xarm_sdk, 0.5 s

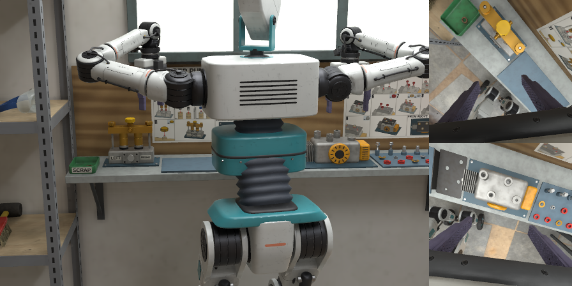R 311 -401 221, 0 0 -100, 0 -100 0, 128. L 433 290 243, 1 0 -100, 74 -67 1, 94. Base. Camera -1679 457 631, 95 -18 -25, -19 -98 -1
right.set_servo_cartesian([311.2, -401.4, 220.8, -180.0, 0.0, 0.0])
right.set_gripper_position(850)
left.set_servo_cartesian([432.6, 290.0, 242.5, 179.7, -0.4, 47.9])
left.set_gripper_position(626)
base.move(0.0, 0.0, 0.0)

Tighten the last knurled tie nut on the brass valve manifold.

right.set_servo_cartesian([311.3, -401.5, 221.0, -180.0, 0.0, 0.0])
left.set_servo_cartesian([364.0, 285.4, 248.1, 179.9, 0.1, 47.9])
left.set_gripper_position(666)
